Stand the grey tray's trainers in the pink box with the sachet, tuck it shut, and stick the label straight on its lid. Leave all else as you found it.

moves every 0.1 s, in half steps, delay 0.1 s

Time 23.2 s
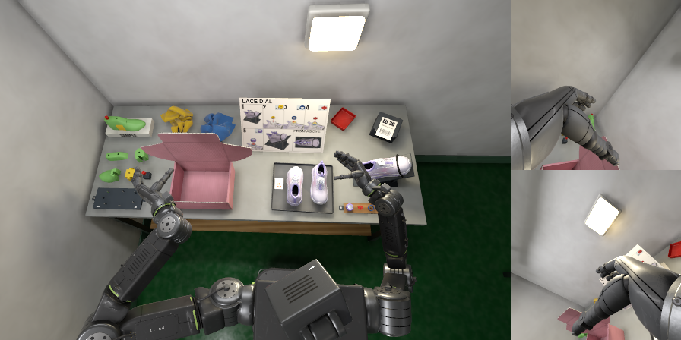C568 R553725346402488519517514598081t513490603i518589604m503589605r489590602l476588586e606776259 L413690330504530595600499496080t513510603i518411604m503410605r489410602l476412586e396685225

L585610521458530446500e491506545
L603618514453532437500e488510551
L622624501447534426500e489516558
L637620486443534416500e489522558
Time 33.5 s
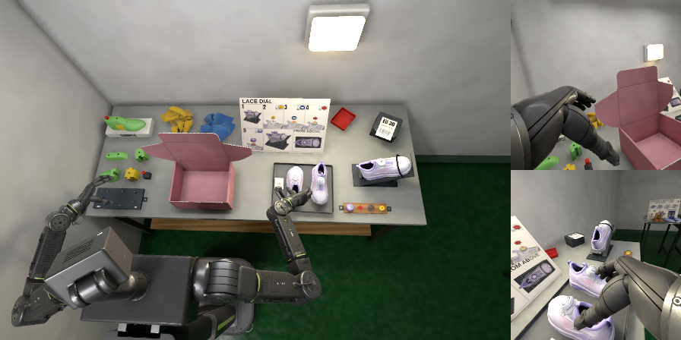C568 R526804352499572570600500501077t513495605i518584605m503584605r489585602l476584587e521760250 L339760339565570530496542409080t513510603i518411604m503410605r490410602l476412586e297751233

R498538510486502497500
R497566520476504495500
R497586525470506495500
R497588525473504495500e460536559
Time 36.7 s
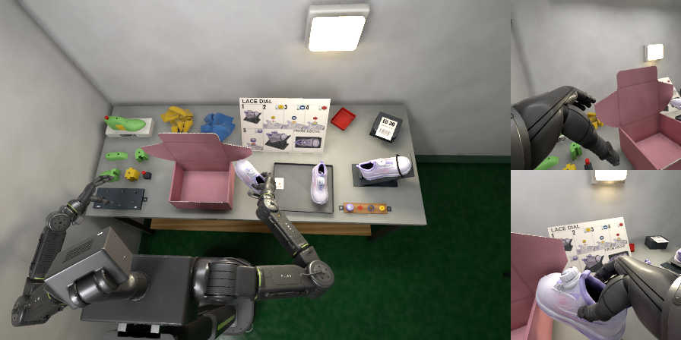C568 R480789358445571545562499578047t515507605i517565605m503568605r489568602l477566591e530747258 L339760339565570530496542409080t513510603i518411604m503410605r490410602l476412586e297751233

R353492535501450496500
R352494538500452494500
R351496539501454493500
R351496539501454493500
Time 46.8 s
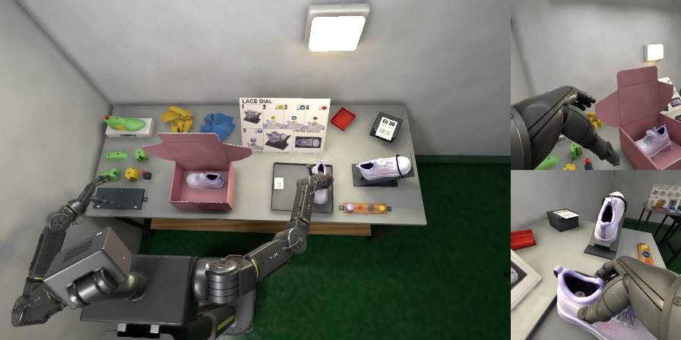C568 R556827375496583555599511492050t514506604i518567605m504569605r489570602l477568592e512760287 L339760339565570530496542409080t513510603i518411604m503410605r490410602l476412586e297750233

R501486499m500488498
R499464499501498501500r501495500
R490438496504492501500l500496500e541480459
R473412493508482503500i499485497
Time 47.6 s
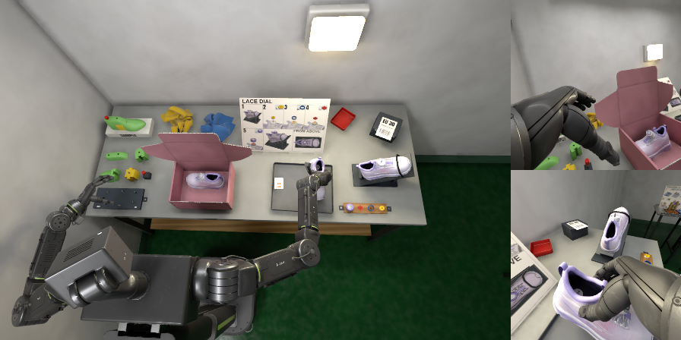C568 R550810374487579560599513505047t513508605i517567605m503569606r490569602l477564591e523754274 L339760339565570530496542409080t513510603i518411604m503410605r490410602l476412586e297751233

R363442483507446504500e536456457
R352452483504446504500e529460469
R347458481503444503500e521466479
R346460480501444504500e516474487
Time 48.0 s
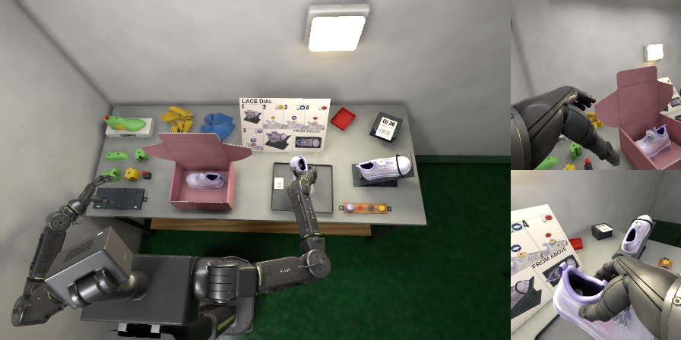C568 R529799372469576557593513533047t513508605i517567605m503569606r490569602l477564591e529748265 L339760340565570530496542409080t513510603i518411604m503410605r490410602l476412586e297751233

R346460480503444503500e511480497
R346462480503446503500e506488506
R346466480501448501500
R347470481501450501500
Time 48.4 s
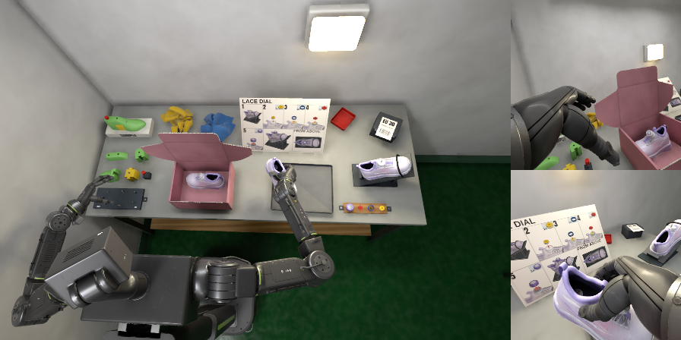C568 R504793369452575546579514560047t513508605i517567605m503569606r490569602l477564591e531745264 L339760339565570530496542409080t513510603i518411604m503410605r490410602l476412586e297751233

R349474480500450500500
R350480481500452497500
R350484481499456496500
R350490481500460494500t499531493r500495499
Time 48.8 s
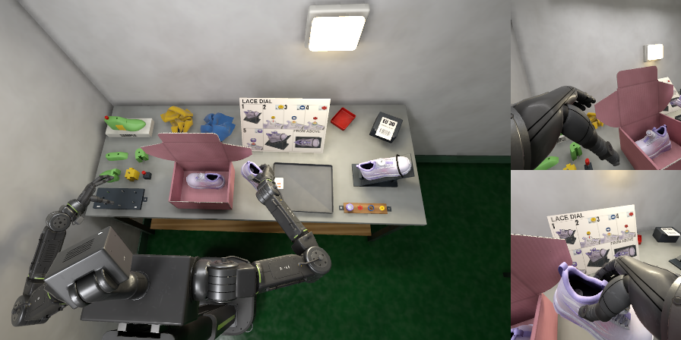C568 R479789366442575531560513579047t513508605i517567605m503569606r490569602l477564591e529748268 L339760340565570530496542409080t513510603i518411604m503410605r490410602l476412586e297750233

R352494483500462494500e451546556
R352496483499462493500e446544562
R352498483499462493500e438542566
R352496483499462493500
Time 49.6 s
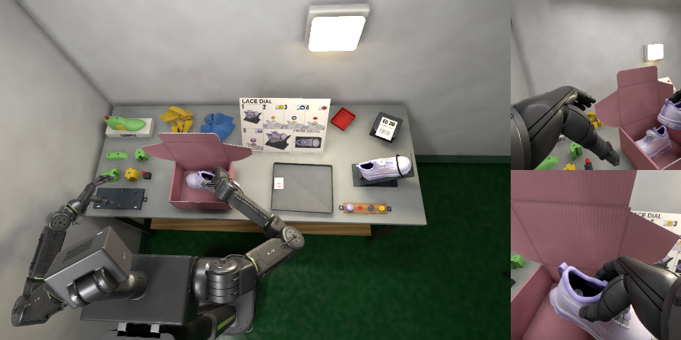C568 R429789360441581503521512597047t513508604i517567605m503569606r490568602l477564591e508763288 L339760340565570530496542409080t513510603i518411604m503410605r490410602l476412586e297751233

R388496486500472494500e427510554
R421496488500480497500e449502539
hold
hold
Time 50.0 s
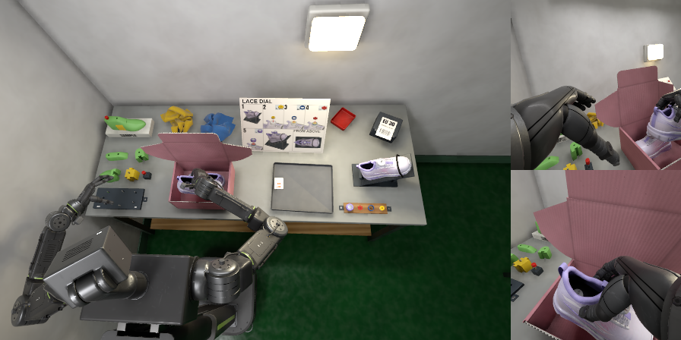C568 R409789358445583493505511599047t513508604i517567605m503569606r490568602l477564591e496766297 L339760340565570530496542409080t513510603i518411604m503410605r490410602l476412586e297751233

R500498497500498500500
R501498499
hold
R500500497
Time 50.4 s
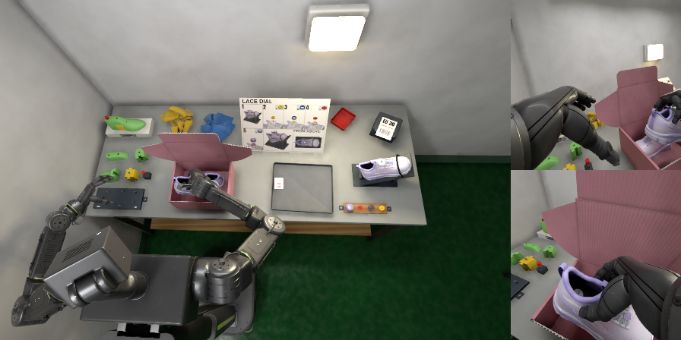C568 R407789357445583492503512599047t513508604i517567605m503569606r490568602l477564591e494766299 L339760339565570530496542409080t513510603i518411604m503410605r490410602l476412586e297750233

R501512496
R501530496500500497500
R501554496501500496500
R501572496501500496500
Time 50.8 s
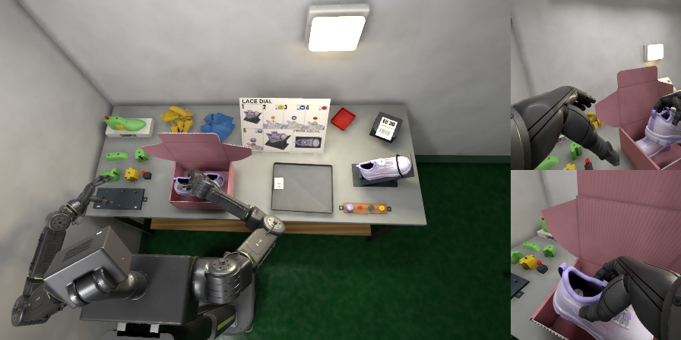C568 R407791357445583492503512599047t513508605i517567605m503569606r490568602l477564591e494766298 L339760340565570530496542409080t513510603i518411604m503410605r490410602l476412586e297750233

R501586496500500494500
R500590494501500493500
R501592493501500493500
R501590493501500493500e483518483
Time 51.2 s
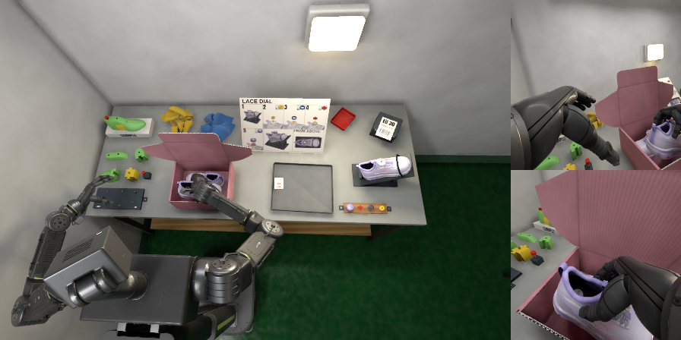C568 R407804357448585492503511599047t513508604i517567605m503569606r490568602l477564591e492770295 L339760340565570530496542409080t513510603i518411604m503410605r490410602l476412586e297750233

R501580493e485514487
R501566496
R503554497
R501544496
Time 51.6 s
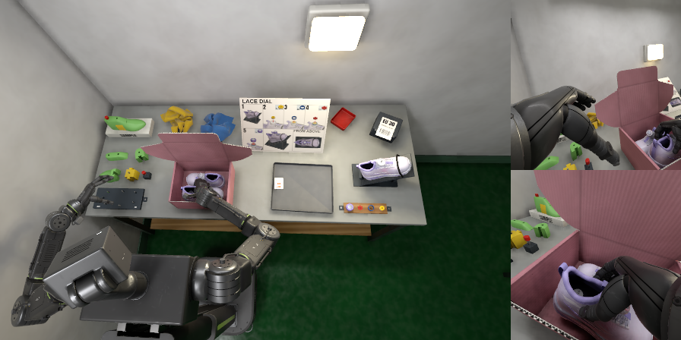C568 R407818357450587492503511599047t513508604i517567605m503569606r490568602l477564591e489773292 L339760340565570530496542409080t513510603i518411604m503410605r490410602l476412586e297750233

R501532496501500499500
R501524496
R503514497
hold
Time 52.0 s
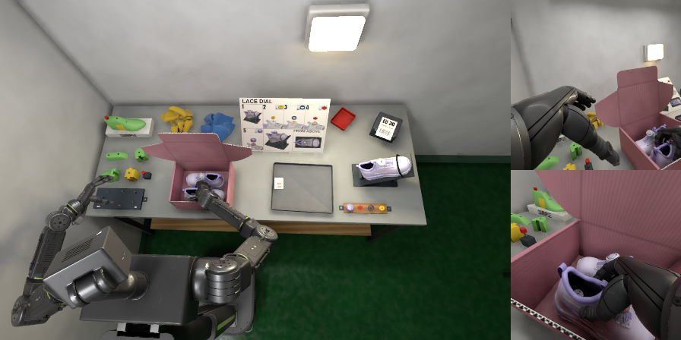C568 R406825356451587493503510599047t513508605i517567605m503569606r490568602l477564591e487774291 L339760340565570530496542409080t513510603i518411604m503410605r490410602l476412586e297750233

hold
Rt501531493i501486498m501488497r499496500l498499500
hold
hold
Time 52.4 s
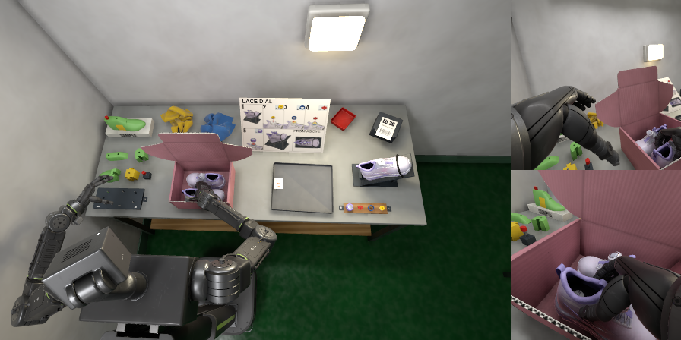C568 R406826356451587493503510599047t513508605i518566605m504569605r490568602l477565591e487774290 L339760339565570530496542409080t513510603i518411604m503410605r490410602l476412586e297750233

Rt499516498i499493499m500494499r500498500l499499500
Rt499500500i499500500m499500500r501500500l501500500
Rt500499500i499501500m499501500r500501500l501501500
Rt500499500i500502500m500502500r500502500l500502500
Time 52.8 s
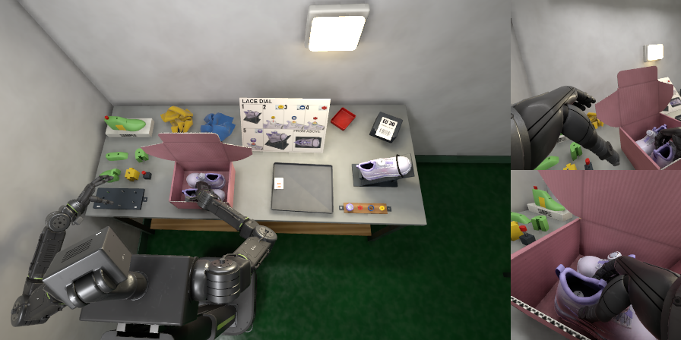C568 R406826356451587493503510599050t513506604i518567605m504569606r490569602l478565591e487774290 L339760339565570530496542409080t513510603i518411604m503410605r490410602l476412586e297750233

Rt500499500i500503500m500503500r500503500l500503500
Rt500498500i500504500m500504500r500503500l500503500
Rt499493500i500508500m500508500r500508500l499512499
Rt499496500i500507500m500505500r500506500
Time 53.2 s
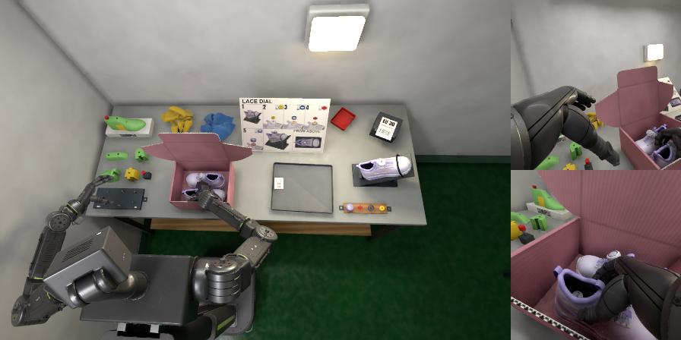C568 R407826356451587493503510599055t513504605i518570605m503572606r490572602l478568591e487774290 L339760340565570530496542409080t513510603i518411604m503410605r490410602l476412586e297750233

Rt499498500l499508499
Rt500502500
hold
Rl500499501
hold
Rl500499500
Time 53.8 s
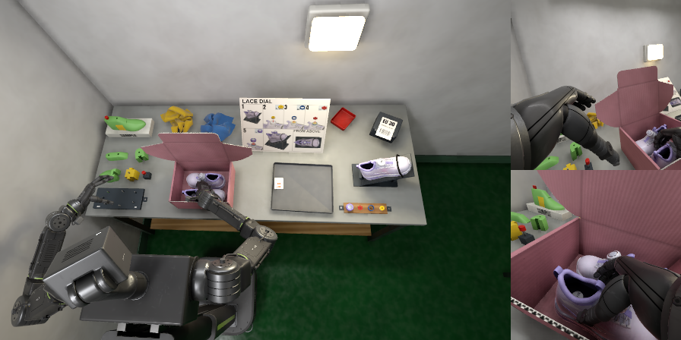C568 R407826356451587493503510599062t513502605i518576605m503577606r490577602l477579590e487774290 L339760340565570530496542409080t513510603i518411604m503410605r490410602l476412586e297750233

hold
hold
R501480499
R501458499l499503499
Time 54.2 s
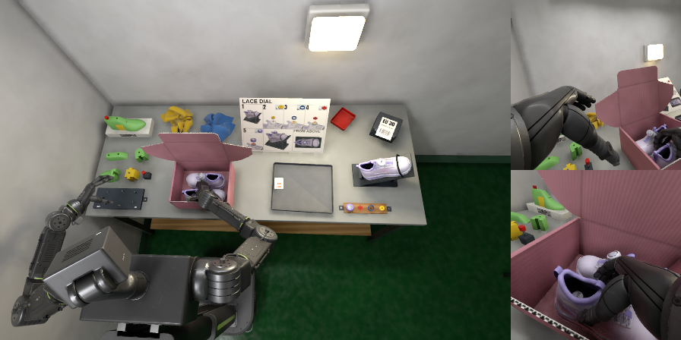C568 R407826356451587493503510599062t513502605i518576605m503577606r490577602l477575592e487774290 L339760340565570530496542409080t513510603i518411604m503410605r490410602l476412586e297750233

R503428500
R504408501e522478523
R513398502500500497500e528472526
R530402499500500494500e536468526
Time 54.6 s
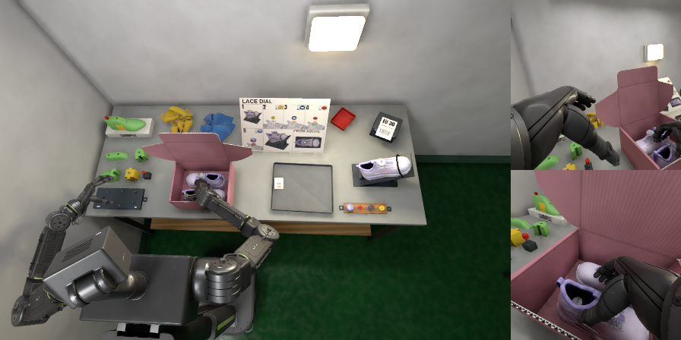C568 R407816356451587493503510599062t513502605i518576605m503577606r490577602l477576591e489772292 L339760340565570530496542409080t513510603i518411604m503410605r490410602l476412586e297750233

R569422494500500483500
R612446489502498473500
R644462485502498465500
R663474483500496460500
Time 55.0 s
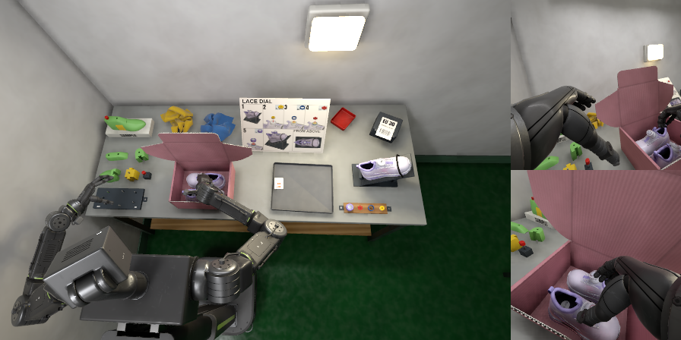C568 R416803356458591493504509599062t513502605i518576605m503577606r490577602l477577591e498767294 L339760340566569530496542409080t513510603i518411604m503410605r490410602l476412586e297751233

R668480484502498459500e599430470
R667486488500498458500t500497500i500503500m500503500r499503500l500504498
R664500496502498456500t500492500i500509500m500508500r499508500l500508496
R661514507502498453500t500488499i500510500m500513500r500512500
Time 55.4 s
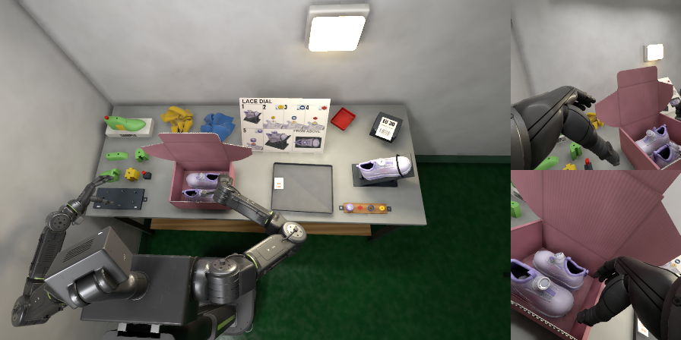C568 R444799354479598494505507600063t513501605i518577605m503577606r490578602l477577591e514756289 L339760339565570530496542409080t513510603i518411604m503410605r490410602l476412586e297751233

R655532522502498453500
R648548534502498453500i500505499l499505497
R644562544502498451500r500502500l499505497
R642572551502498451500l499505497
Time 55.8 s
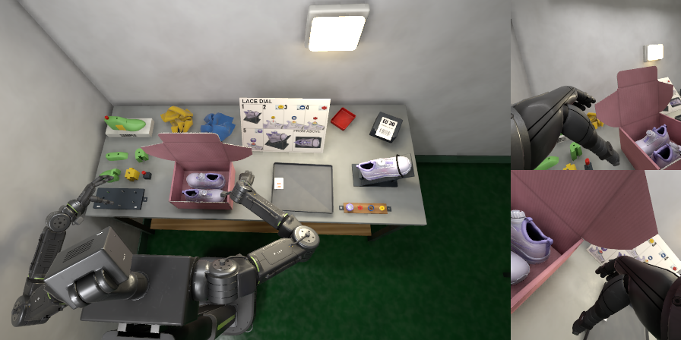C568 R470804357505600495505504600081t513490603i518587605m503590606r490589602l478582589e522749285 L339760339565570530496542409080t513510603i518411604m503410605r490410602l476412586e297751233

R639578554503498449500l499505497e489506514
R635578552503498452500
R615568544503496458500l499504498
R592552534503498466500
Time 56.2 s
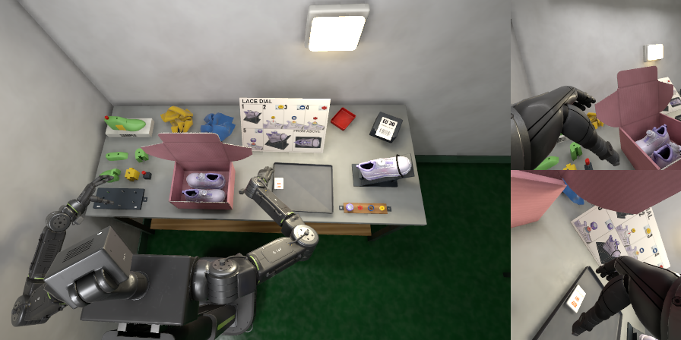C568 R494816366532595497505502600081t513489603i518588604m503590606r490590602l477584588e521750286 L339760340565570530496542409080t513510603i518411604m503410605r490410602l476412586e297751233

R556532520503498477500
hold
hold
hold
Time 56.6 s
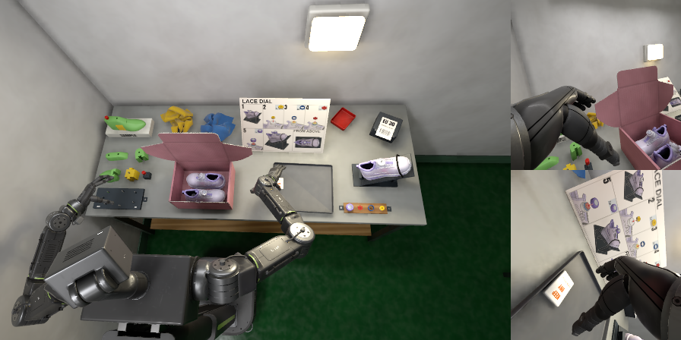C568 R507823371546589498504500600081t513489603i518588604m503590606r490590602l476588586e519752288 L339760340565570530496542409080t513510603i518411604m503410605r490410602l476412586e297751233

hold
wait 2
Rm500499500
Ri498501500m500485499r500493501l500499501
Ri497501499m500461488r500472498l501483506
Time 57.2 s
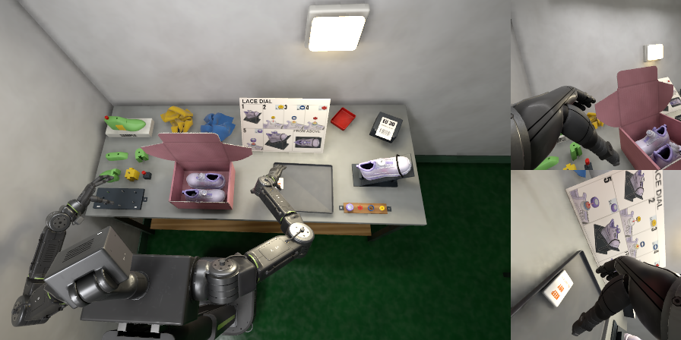C568 R507823371547588498504500600081t513489603i518589604m503589606r490590602l476588586e519752288 L339760340565570530496542409080t513510603i518411604m503410605r490410602l476412586e297751233

Ri496500499m501451468r501449479l504457499
Ri497500500m502464462r502452458l506447477
Ri498500500m502484472r502472460l504463460
Rm501496488r501492475l502486467
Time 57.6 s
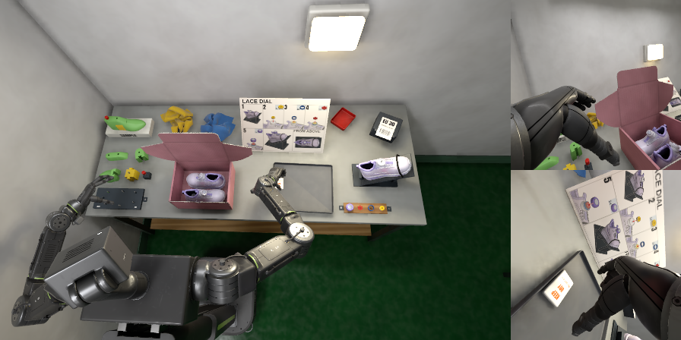C568 R507823371547588498504500600062t513489603i514589604m505539572r491536573l481538577e519752288 L339760340565570530496542409080t513510603i518411604m503410605r490410602l476412586e297751233

Rm500498494r500499492l500500484
Rm500499496r500500495l501501495
Rr500500498l501500498
Rr500500498l500500498
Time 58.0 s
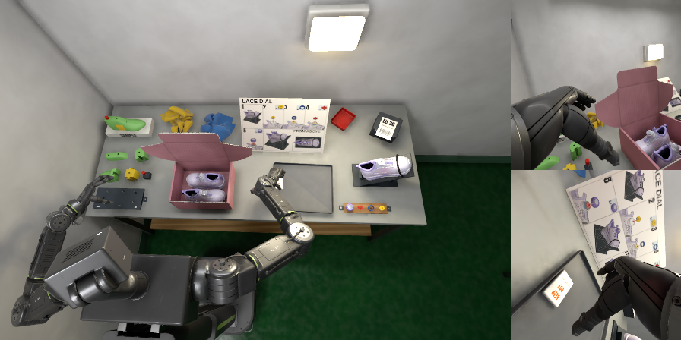C568 R507823371547588498504500600060t513489603i513587605m505536563r491533557l482533552e519752288 L339760340565570530496542409080t513510603i518411604m503410605r490410602l476412586e297751233

Rr500500499
hold
Rr500501499
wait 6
R500510500t500505501i500497500
R500524500t500508502i500495501m500500499
R499544501t500504501i500498500
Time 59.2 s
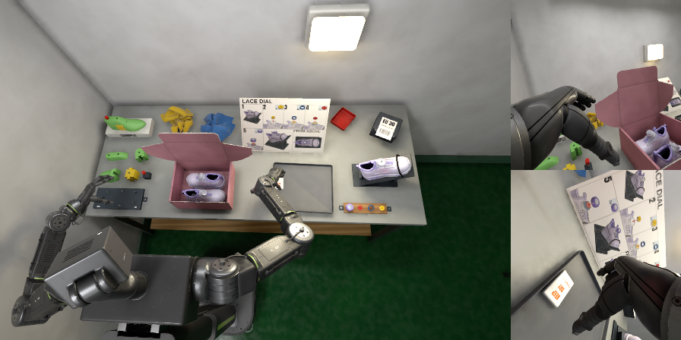C568 R507824371547588498504500600056t513492604i513584605m505536563r492534555l482533550e518752288 L339760339565570530496542409080t513510603i518411604m503410605r490410602l476412586e297751233

R499556501
R499564501
R500562500
R500552500
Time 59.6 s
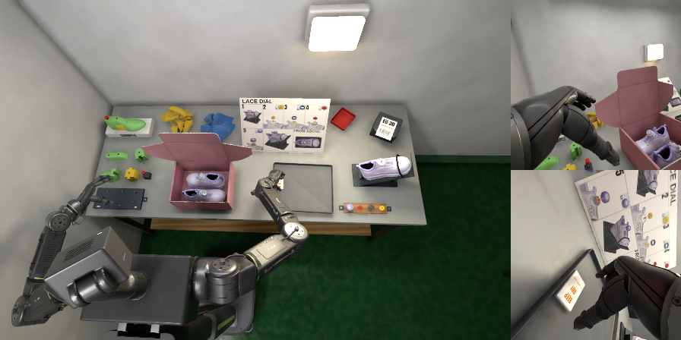C568 R506833372547588498504500600051t513494604i513580606m505536562r492534555l482533550e514756289 L339760340565570530496542409080t513510603i518411604m503410605r490410602l476412586e297751233

R499542499t500503500i500503499
R500532497t500509500i500497499
R500524497t500512500i500493499
Rt500511500
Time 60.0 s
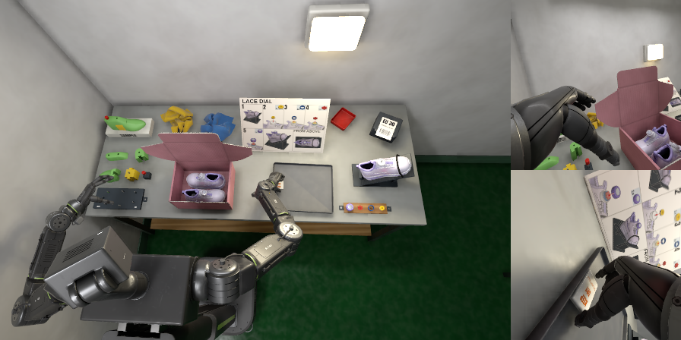C568 R506841372547588498504500600045t513500605i513578607m505536562r492534555l482533550e510760290 L339760340565570530496542409080t513510603i518411604m503410605r490410602l476412586e297751233

R499506499t500511500i500493499
Rt500503500i500498500
Rt502503500i501496500
Rt503508500i501491500m500500498r500500498l501500498
Rt503511500i501488500m500500497
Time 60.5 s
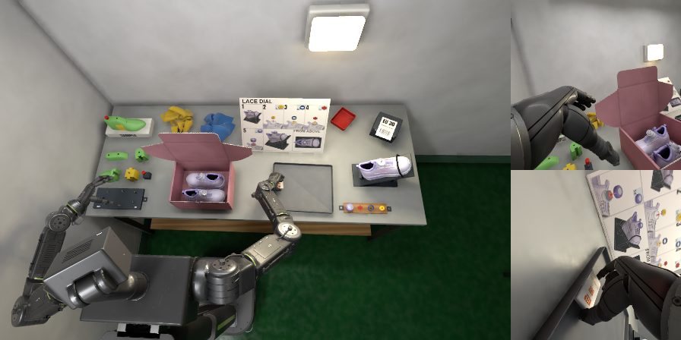C568 R506841372547588498504500600038t511505604i512575605m505536562r492534555l482533550e509761291 L339760339565570530496542409080t513510603i518411604m503410605r490410602l476412586e297751233

Rr500500497
Rt503514499i501487500m500500497l501500498
R503498497m500500497r500500498
R503492497r500500498l500500498
R503478497i502487499m500500497r500500498l500500498e517484500
R501458499500496500500
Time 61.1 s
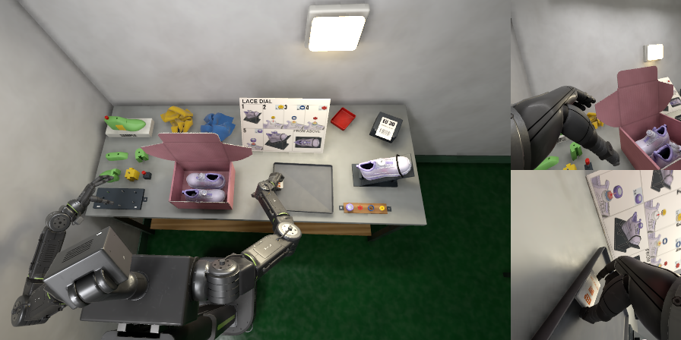C568 R506841372547588498504500600034t512508604i512572605m505536557r492534552l483533547e509761291 L339760340565570530496542409080t513510603i518411604m503410605r490410602l476412586e297751233

R500434497500492500500m500500498r500500498l500500498
R500410497500484500500
R486396491500476503500t500512499m500501498r500501498l500501498
R465392481499464501500
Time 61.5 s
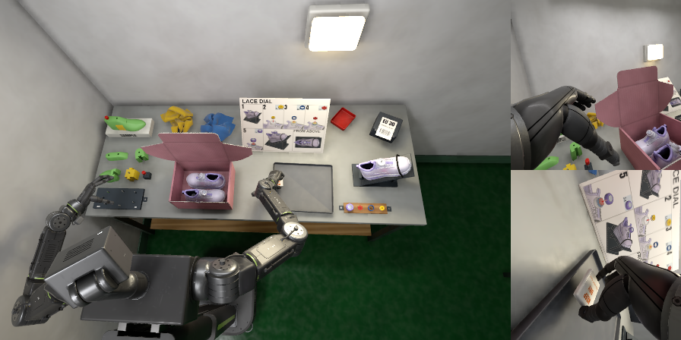C568 R506832372547588500500500600032t513509604i513571605m505536555r492533550l482533545e515755289 L339760340565570530496542409080t513510603i518411604m503410605r490410602l476412586e297751233

R435400465499454501500
R406412452499444501500
R383422444497436503500r500501499l500501499
R371426436497432503500e528458486
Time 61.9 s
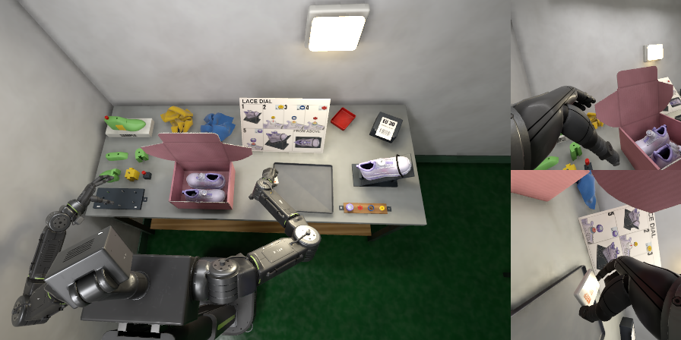C568 R497815368545589511476500597032t513509604i513570605m505537553r492534548l482534544e524747284 L339760340565570530496542409080t513510603i518411604m503410605r490410602l476412586e297751233

R365430436497428503500
R362434439497428503500
R362444450497430503500
R363456463497434503500
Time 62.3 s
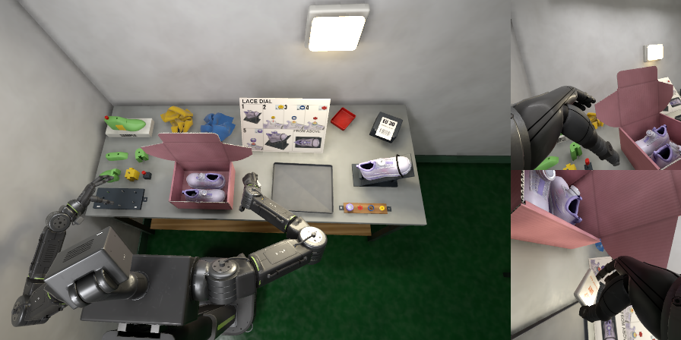C568 R475804359537589527440501580032t513509604i513570605m505537553r492535547l482535543e528741283 L339760339565570530496542409080t513510603i518411604m503410605r490410602l476412586e297751233

R364472482497436503500
R364488498497438503500
R364500513499440504500e443514579
R365510523500444503500e433512586
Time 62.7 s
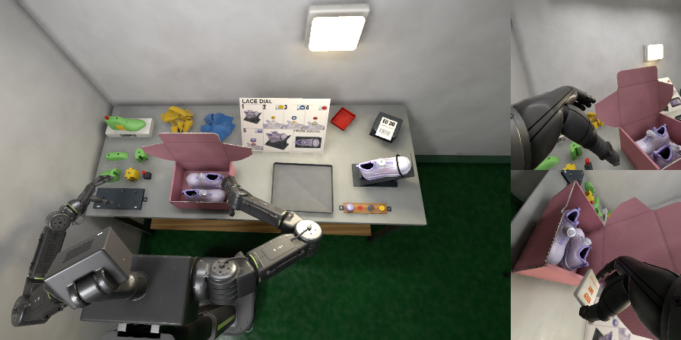C568 R452798355525590536416501554032t513509604i513570605m505537553r492535547l482535543e524742290 L339760340565570530496542409080t513510603i518411604m503410605r490410602l476412586e297751233

R367514530500444503500
R365516534500444503500
R375514533500448503500
R396512526500458503500
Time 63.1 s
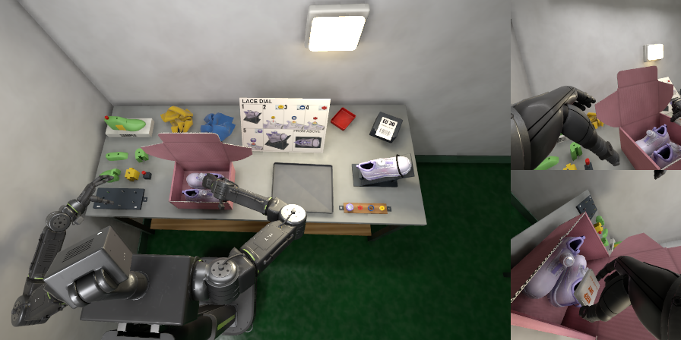C568 R430801360511590541403501524032t513509604i513570605m505537553r492535547l482535543e512744304 L339760340565570530496542409080t513510603i518411604m503410605r490410602l476412586e297750233

R428508518500472503500
R462502509500484503500
hold
hold
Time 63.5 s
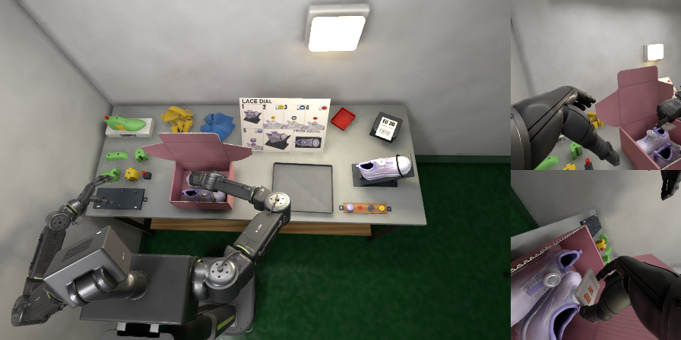C568 R415803364502591542400500505032t513509604i513570605m505537553r492535547l482535543e502743313 L339760340565570530496542409080t513510603i518411604m503410605r490410602l476412586e297750233

hold
hold
R499512499
R499526501
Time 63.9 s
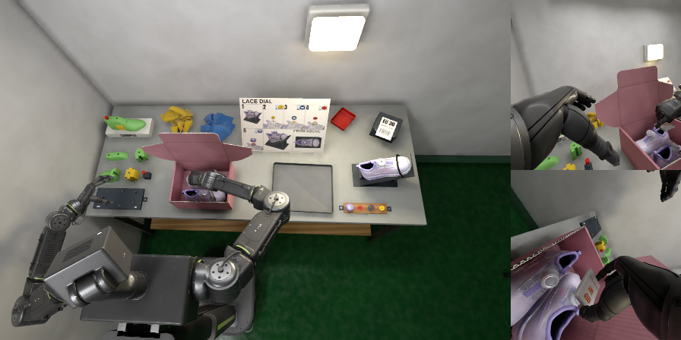C568 R415803364501591542400499504032t513509604i513570605m505537553r492535547l482535543e501742314 L339760339565570530496542409080t513510603i518411604m503410605r490410602l476412586e297750233

R497546503
R497562506
R497566506
R499562504
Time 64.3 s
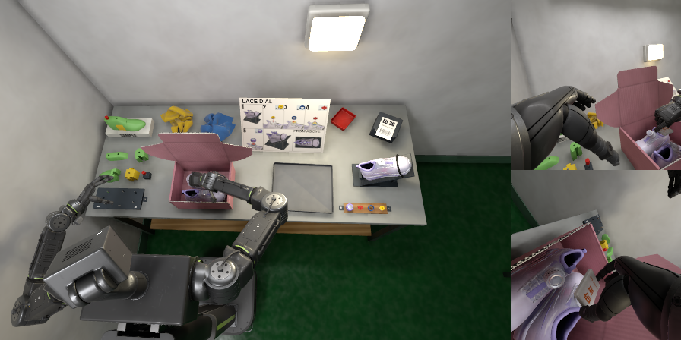C568 R414809365501591542400499504032t513509604i513570605m505537553r492535547l482535543e499745313 L339760340565570530496542409080t513510603i518411604m503410605r490410602l476412586e297750233

R499552501
R500544500501500499500
R501534499
R501524499
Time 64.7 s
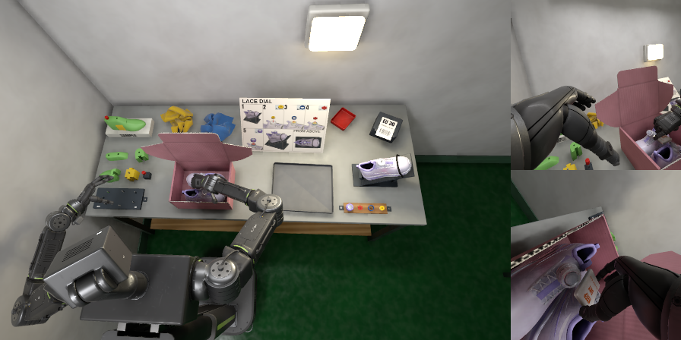C568 R414819366501591542400499504032t513509604i513570605m505537553r492535547l482535543e495749313 L339760340565570530496542409080t513510603i518411604m503410605r490410602l476412586e297750233

R503514497
hold
hold
hold
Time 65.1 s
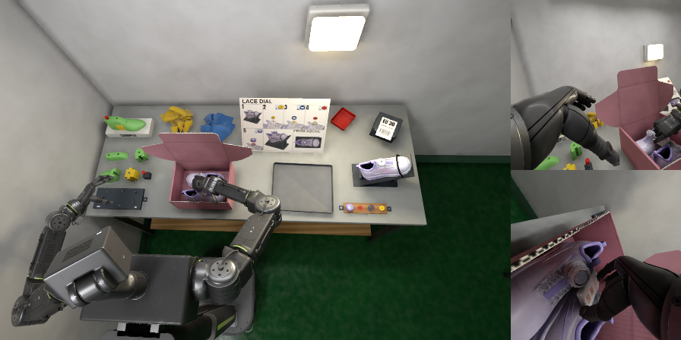C568 R414822366501590543400500504032t513509604i513570605m505537553r492535547l482535543e494751313 L339760340565570530496542409080t513510603i518411604m503410605r490410602l476412586e297750233

hold
hold
Rt500508500i501492500r500501499
R500498497t500503500i500497500r500501500
Rt500499500i500501500r500499500
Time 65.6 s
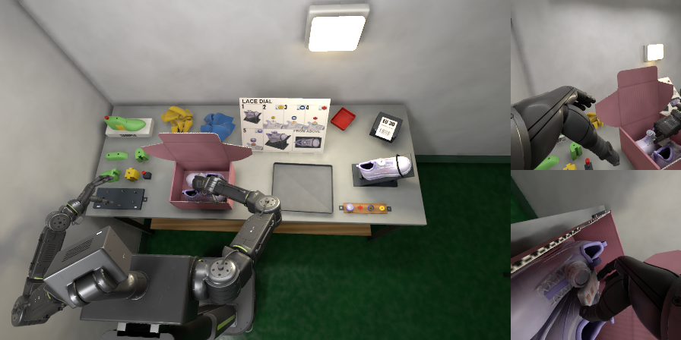C568 R414822366501590543400500504033t512509604i513571605m505537553r492536547l482535543e494751313 L339760340565570530496542409080t513510603i518411604m503410605r490410602l476412586e297750233

Rt500499500i500501500r500499500
Rt500498500i500502500
Rt500498500i500502500
Rt500495500i500505500m500500501r500500501l500500501
Rt501493500i500506500m500499505r500498502l500499503
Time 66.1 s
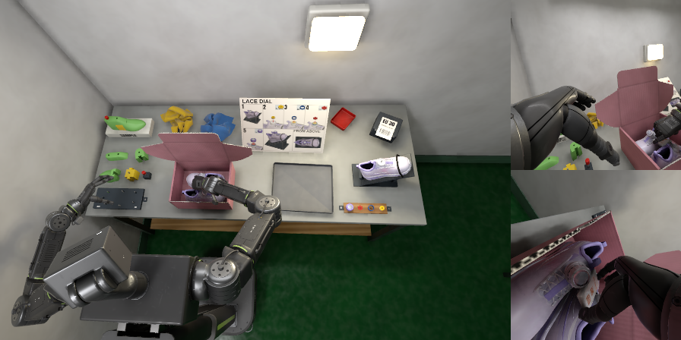C568 R414822366501590543400500504037t512506604i513574605m505537553r492535547l482535543e494751313 L339760340565570530496542409080t513510603i518411604m503410605r490410602l476412586e297750233

Rm500499506r500499505
Rt500497500i500502500m500499506l501499505
Rt500499500m500500505r500500503l500500503
Rr500500502
